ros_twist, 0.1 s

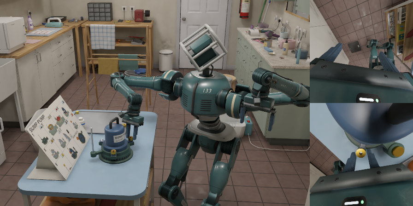R 399 -233 81, 20 2 -98, 7 -100 0, 33. L 331 402 319, 0 0 -100, 0 -100 0, 110. Base. Camera 1560 784 924, -74 -55 -39, -59 80 0

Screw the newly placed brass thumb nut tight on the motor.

right_twist: {linear: {x: 0.000, y: 0.000, z: 0.000}, angular: {x: 0.01, y: 0.00, z: 0.08}}
right_gripper: {position: 0.017}
left_twist: {linear: {x: 0.000, y: 0.000, z: 0.000}, angular: {x: 0.00, y: 0.00, z: 0.00}}
left_gripper: {position: 0.110}
cmd_vel: {linear: {x: 0.000, y: 0.000}, angular: {z: 0.00}}
